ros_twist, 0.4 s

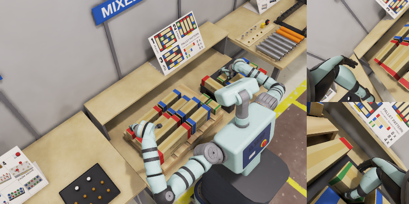R 505 -461 163, 0 2 -100, 100 -2 0, 65, tips 13 2 104, 17 81 106, 3 80 106. L 396 398 496, 0 0 -100, -100 0 0, 81, tips 13 10 103, 18 -89 104, 3 -90 105. Base. Camera -234 722 1674, 50 -35 -80, -67 -74 -9

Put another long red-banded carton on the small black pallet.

right_twist: {linear: {x: -0.006, y: 0.072, z: 0.168}, angular: {x: 0.00, y: 0.00, z: 0.00}}
right_gripper: {position: 0.067}
right_thumb: {thumb_x: -0.001, thumb_y: 0.009, thumb_z: 0.002}
right_index: {index_x: 0.000, index_y: -0.012, index_z: 0.000}
right_middle: {middle_x: 0.000, middle_y: -0.013, middle_z: 0.000}
left_twist: {linear: {x: 0.000, y: 0.000, z: 0.000}, angular: {x: 0.00, y: 0.00, z: 0.00}}
left_gripper: {position: 0.081}
left_thumb: {thumb_x: 0.000, thumb_y: 0.000, thumb_z: 0.000}
left_index: {index_x: 0.000, index_y: 0.000, index_z: 0.000}
left_middle: {middle_x: 0.000, middle_y: 0.000, middle_z: 0.000}
cmd_vel: {linear: {x: 0.000, y: 0.000}, angular: {z: 0.000}}
